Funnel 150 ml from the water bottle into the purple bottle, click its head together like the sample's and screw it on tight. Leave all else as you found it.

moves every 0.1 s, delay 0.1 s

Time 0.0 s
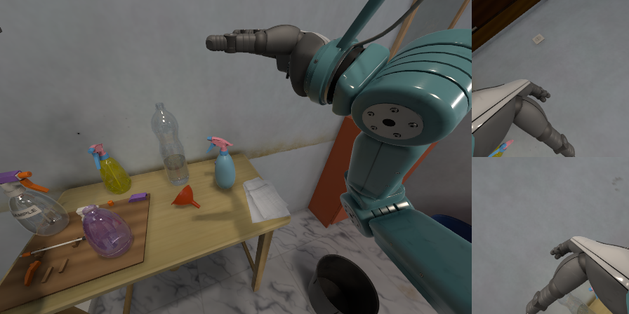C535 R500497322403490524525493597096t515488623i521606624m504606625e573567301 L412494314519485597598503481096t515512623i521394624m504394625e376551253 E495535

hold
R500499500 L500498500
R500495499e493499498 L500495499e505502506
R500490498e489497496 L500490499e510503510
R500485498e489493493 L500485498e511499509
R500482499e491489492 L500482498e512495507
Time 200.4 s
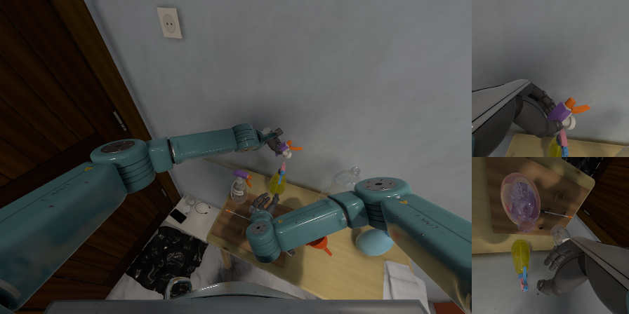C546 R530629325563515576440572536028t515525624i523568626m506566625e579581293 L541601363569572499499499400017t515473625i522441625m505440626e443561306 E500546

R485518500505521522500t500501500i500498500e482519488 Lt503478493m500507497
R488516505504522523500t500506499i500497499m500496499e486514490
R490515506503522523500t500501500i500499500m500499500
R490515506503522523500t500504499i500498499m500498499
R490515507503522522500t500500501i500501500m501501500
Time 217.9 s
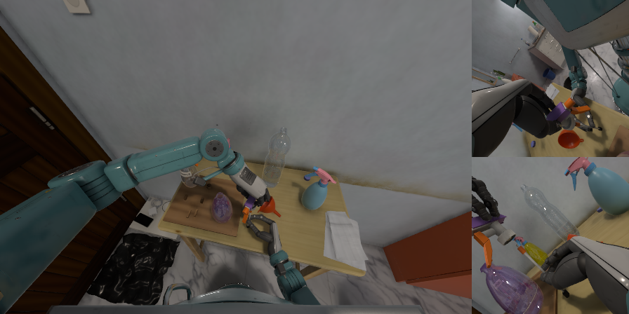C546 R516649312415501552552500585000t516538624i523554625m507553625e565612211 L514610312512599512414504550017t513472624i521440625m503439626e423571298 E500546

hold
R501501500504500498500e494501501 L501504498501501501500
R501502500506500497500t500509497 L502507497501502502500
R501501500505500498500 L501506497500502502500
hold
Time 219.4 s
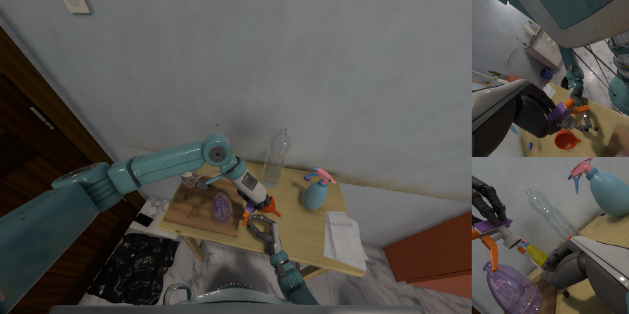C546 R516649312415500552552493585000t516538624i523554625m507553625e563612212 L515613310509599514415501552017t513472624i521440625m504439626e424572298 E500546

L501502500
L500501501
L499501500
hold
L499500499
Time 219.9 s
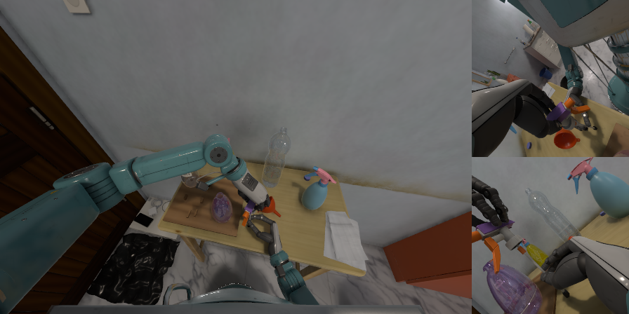C546 R516649312415500552552493585000t516538624i523554625m507553625e563612212 L515614311509599514415500552017t513472624i521440625m504439626e424572298 E500546

L500500499
L501500499
hold
L501500500
L500501501
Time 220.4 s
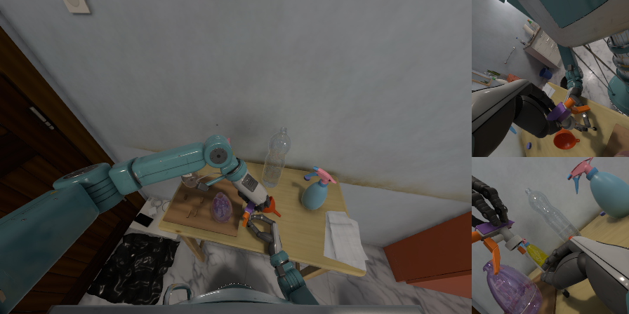C546 R516649312415500552552493585000t516538624i523554625m507553625e563612212 L515614310509599514415500552017t513472624i521440625m504439626e424572298 E500546

L500502501
L499503500
L500503500
hold
Rt499509497m499496498
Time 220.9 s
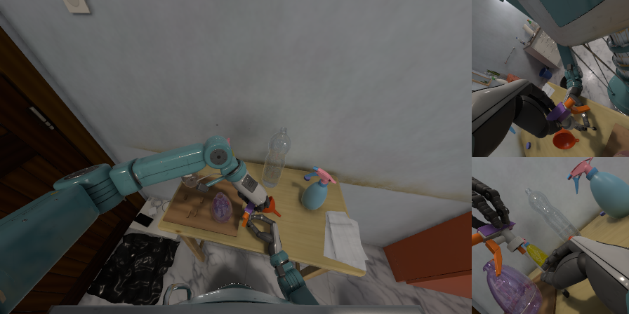C546 R516649312415500552552493585000t516538624i523554625m507553625e563612212 L515615310509599514415500552017t513472624i521440625m504439626e424573297 E500546

hold
hold
hold
L499501500t504471489i499518492m500512495
L499503500t505467487i499521491m501513494
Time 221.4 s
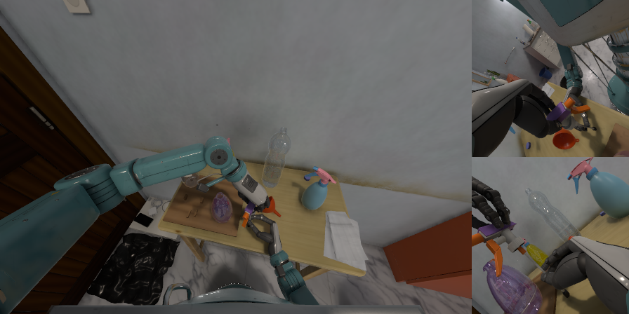C546 R516649312415500552552493585000t515538624i523554625m506553625e563612212 L515615310509599514415500552017t513472624i521440625m504439626e425573297 E500546

L499504500t505466486m501514494
L500505501
L500507500t505465486
L500508500
L499509500
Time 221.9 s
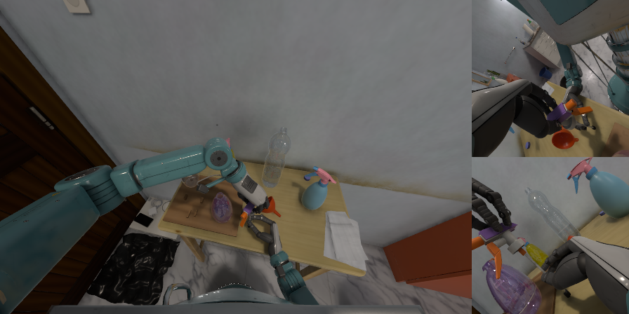C546 R516650312415500552552493585000t514538624i523554625m506553625e563612212 L515617311509599514415500552016t513472625i525442625m505440626e424574297 E500546

L499511500
Rt503508497 L499512499t508465486i495517492
L499513499t507464485
hold
L498512500
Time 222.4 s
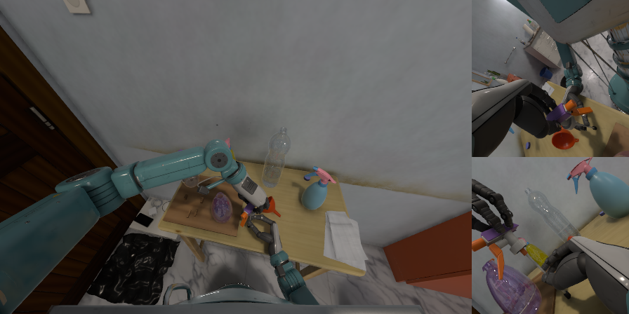C546 R514650313415500553553493585000t513538623i523554625m506553625e560612214 L513618312510598515415501553016t511472624i524443624m505440626e422575298 E500546

L498509500
Rt504509497 L498505500
L498501500
L498499500
L499499500499500500500
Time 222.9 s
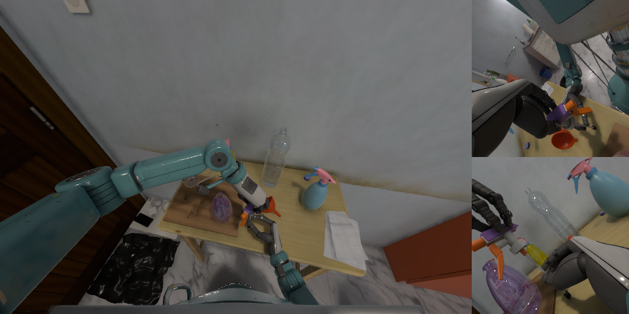C546 R516649312415500552552493585000t513538623i523554625m506553625e563612212 L515617311509599514415500552016t512472624i524443624m505440626e424574297 E500546

hold
hold
L500499500t506466487i496517493m500513495
L500497500t506469489i496515494m500512495
Lt505472490i497514494m500511495
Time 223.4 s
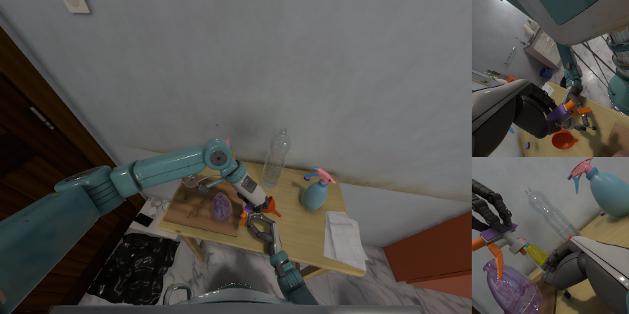C546 R516649312415500552552493585000t514538623i523554625m506553625e563612212 L515617311509599514415501552017t512472624i523442625m504440626e424574297 E500546

L500499500t504474491
Lt504475492i500514494m501510496
Lt503476492
Lt503477493i500513495m501509496
Lt502477493m500509496
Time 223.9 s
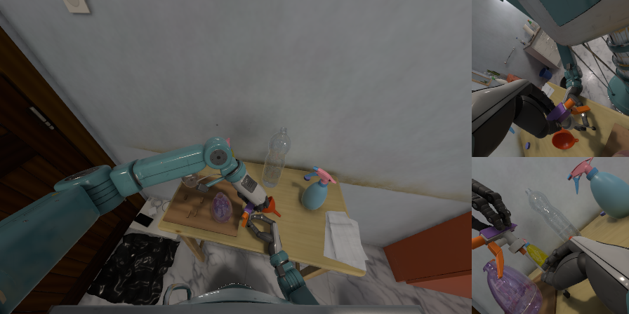C546 R516649312415500552552493585000t515538623i523554625m506553625e563612212 L515616311509599513415501552017t513472624i521441625m504440626e424574297 E500546

hold
hold
Rt501504499i500497499m500498499 Lt502478493
Rt499500500i500499500m500499500
Rt500499500i500501500m500501500 Lt501478493i500512495
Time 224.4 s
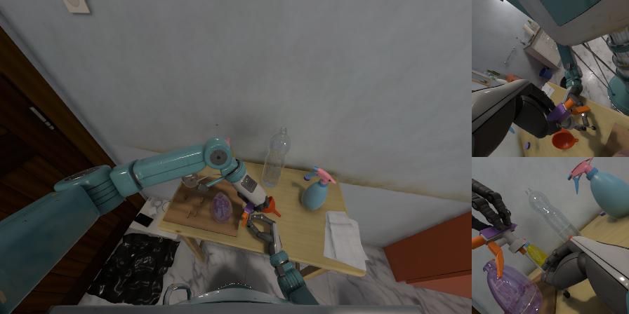C546 R516649312415500552552493585001t515538624i524554625m506553625e563612212 L515616311509599513415501552017t512473625i521441625m504440626e424574297 E500546

Rt500499500i499502500m500502500
Rt500498500i500503500m500503500
Rt500497500i500503500m500503500
Rt500492500i500509500m500510500 Li499511496
Rt500494500
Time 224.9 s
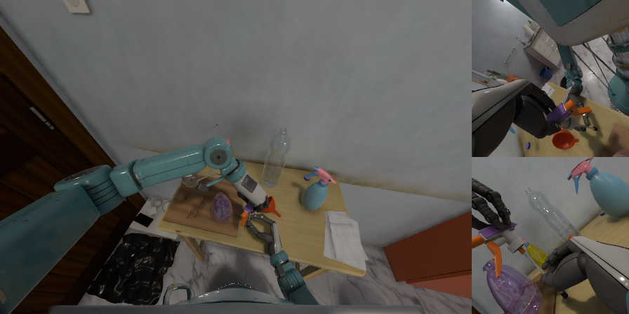C546 R516649312415500552552493585007t515535624i524557626m507556625e563612212 L515616311509599513415501552017t511473624i522441625m504439626e424573297 E500546

Ri500506500m500507500
hold
hold
hold
R503500498
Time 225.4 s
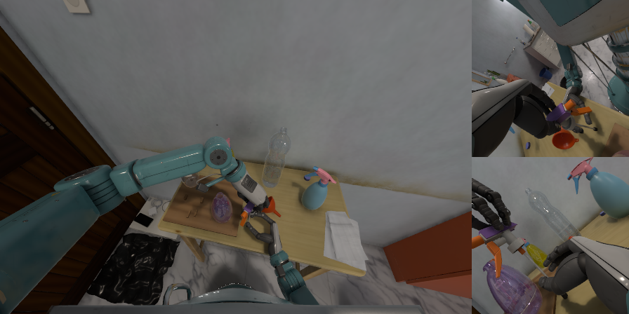C546 R516649312415500552552493585021t515529624i524565625m507565625e563612212 L515616311509599514415501552017t511472624i522441625m504439626e424573297 E500546

R510500494
R515500491
R515500491 Lt501479493
R511500493
hold
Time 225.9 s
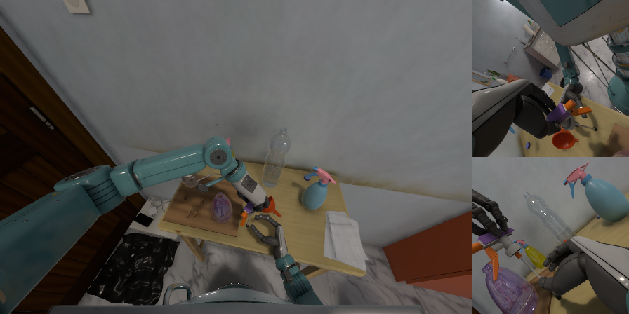C546 R519649310415500553552493585022t515529624i524565625m507565625e564611210 L512616312509599513415501553017t511472624i522441625m504439626e422574299 E500546

hold
R500500500
hold
L500499500
R500495500e505495502 L500494499e501497498
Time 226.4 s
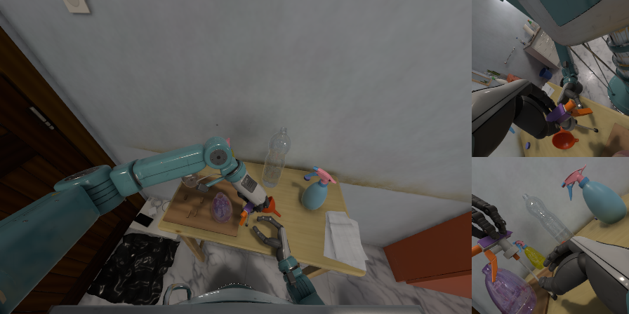C546 R522649308415500552552493585022t515529624i524565625m507565625e568611208 L515616311509599513415501552017t510473624i522442625m504439626e424573297 E500546

R500487500e510487503 L500486499e503494494
R500479500e512480503 L501479500e505491492
R500474500e512478502 L500475500e505488492
R500473500e510478501 L500474500e505485493
R500477500e508478502 L500476500e504484494
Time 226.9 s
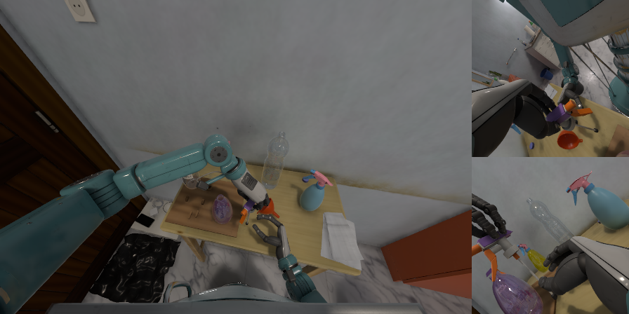C546 R522645303415500552552493585022t515529624i524565625m507565625e573608205 L515612306509599514414501552017t510473624i522442625m504439626e426574289 E500546

R500480500e507479504 L500479500e504485494
R500484500e506480506 L500484500e504488493
Re504486507 Le504494493
R500498500
hold
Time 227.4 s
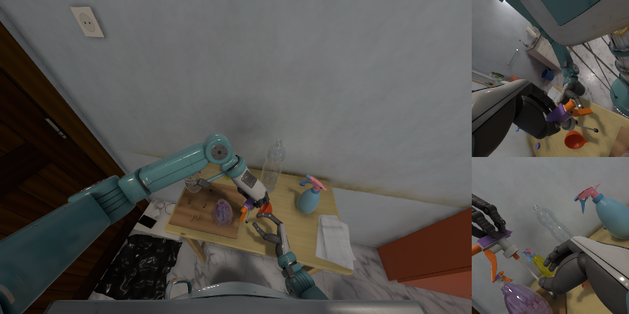C546 R520648313415500552552493585022t515529624i524565625m507565625e573610217 L512615316509599513415501552017t510473624i522442625m504439626e426580296 E500546

hold
hold
hold
hold
R495502503498498497500t500496501i500504500m500503500 L499491501500494501500
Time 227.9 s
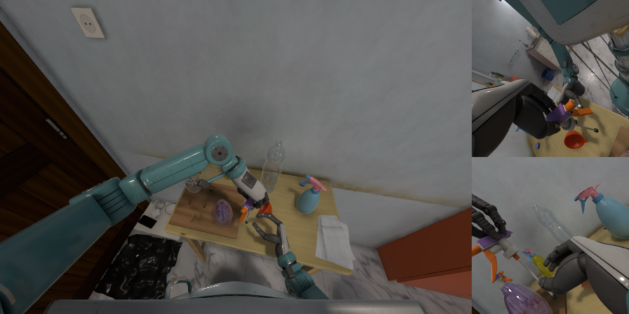C546 R520649313415500552552493585022t515529624i524565625m507565625e573611217 L512616316509599513415501552017t510473624i522442625m504439626e426581296 E500546

R490505507496496493500t500490501i500509500m500509500 L498482503500488501500
R484508511493493488500t500486500i500514500m500514500 L497472504500481501500
R479510514491491485500t500483500i500516500m500517500 L496465505499475502500
R474511517490488482500t500482500i500517500m500517500 L496459506499471503500
R471513518490487480500t500482500i500518500m500517500 L496457507499469503500
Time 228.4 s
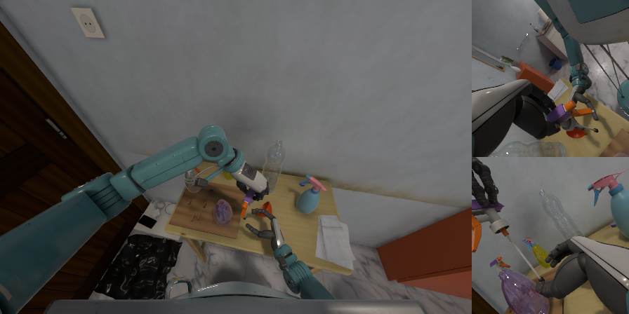C546 R514653317412517544543494590049t515515625i524579626m507579625e574611221 L511605317503599515404499529017t510473624i522442625m504439626e423577298 E500546

R474513517490488481500t500482500i500518500m500518500 L496456507499468503500
R477511515491490484500t500484498i500515499m500516500 L495456506499468502500
R483508511493493487500 L495456506499468502500
R488506507495495491500 L495457507499468503500e513467515
R493503504 L495460507499468503500e510459515
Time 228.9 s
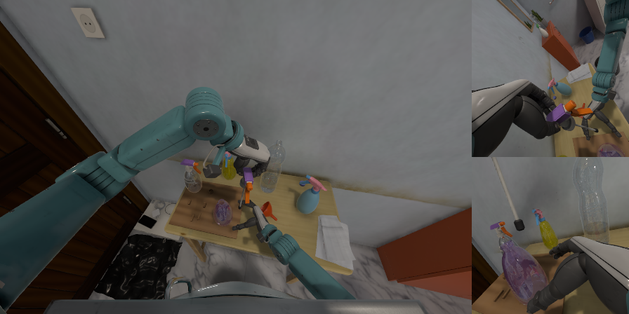C546 R501660324416549521524499597096t515490624i524604625m507605626e574613235 L508582321491599512404494473017t510473624i522442625m504439626e426566304 E500546

R498501502499499498500i500501500 L493467507500468502500e504455512
L488483507501468501500e499468506
L483499507502468500500e492475502
L480512507502469500500e486476501
L478517508502469499500e484474500
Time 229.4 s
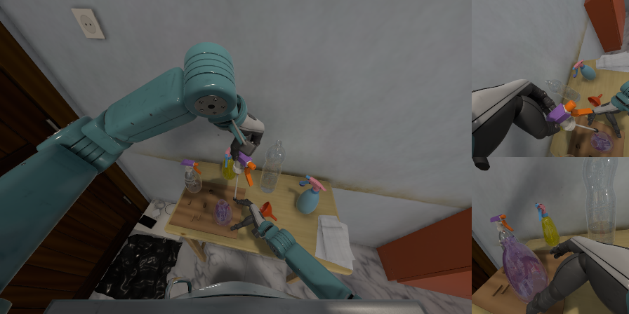C546 R499661325417553518522500598096t515488623i524605625m507606626e573613237 L502570324483598504435492425017t510473624i522442625m504439626e427548309 E500546

L478520508503468499500e489475499
L479519507503468499500e494475499
L480518506503470499500e498477499
L481517506502473499500e501481499
Re500500500 L485513506502479500500e502485499
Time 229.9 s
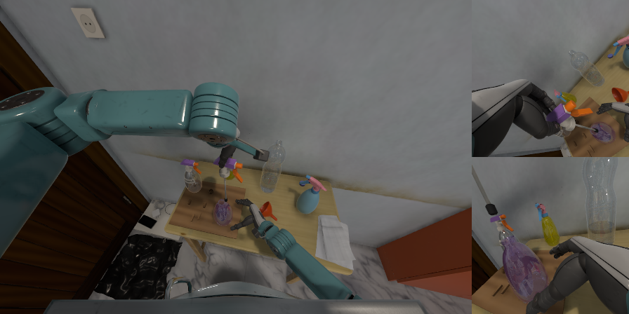C546 R499661325417553518522500598096t515488623i524605625m507606626e573612237 L491580328483599500485497401017t510473624i522442625m504439626e422535309 E500546

L489510504501486500500e503489500
L495504501501493500500e502494500
Le501497500
L500500500500499500500
L500500500t503479494i499510496m500511495
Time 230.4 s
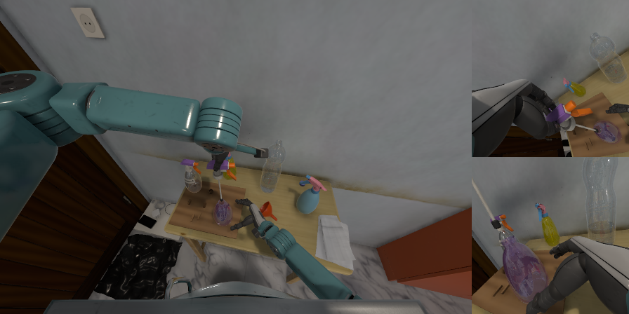C546 R499661325417553518522500598096t515488623i524605625m507606626e573613237 L486584330484599498508500400017t510473624i522442625m504439626e423530308 E500546

hold
hold
hold
hold
hold
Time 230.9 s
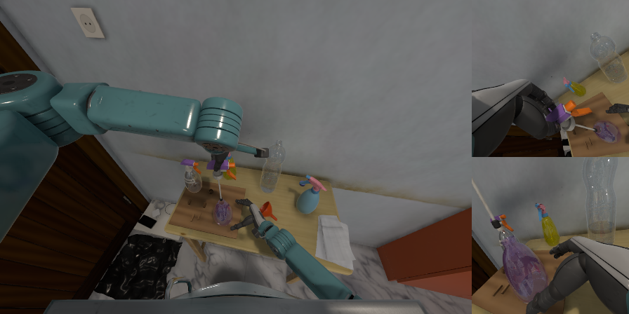C546 R499661325417553518522500598096t515488623i524605625m507606626e573613237 L486584330484599498509499400017t510473624i522442625m503440626e423530308 E500546

hold
hold
hold
hold
hold
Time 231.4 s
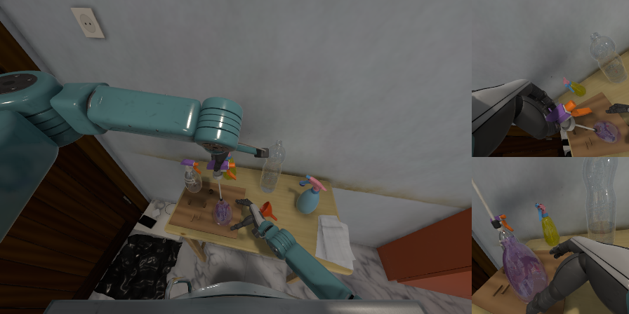C546 R499661325417553518522500598096t515488623i524605625m507606626e573613237 L486584330484599498509499400017t510473624i522442625m503440626e423530308 E500546

hold
hold
hold
hold
hold
